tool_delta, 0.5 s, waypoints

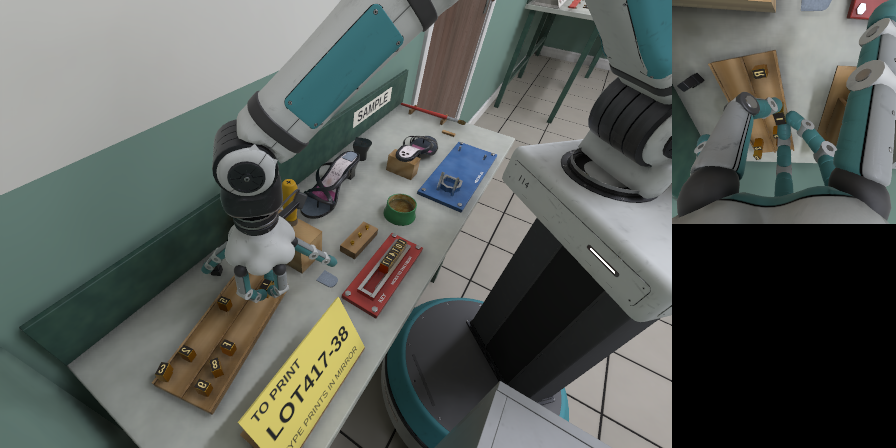R -96 480 333, 0 100 0, 8 0 -100, 14, tips 0 -18 147, 109 -35 133, 6 8 146, -10 14 147, -105 -34 136. Base. Camera 1379, 2 71 71, 100 -4 0

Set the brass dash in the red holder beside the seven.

R566499494500500584486t500502499i500500500m500500499r502497499l501500500 B500500500
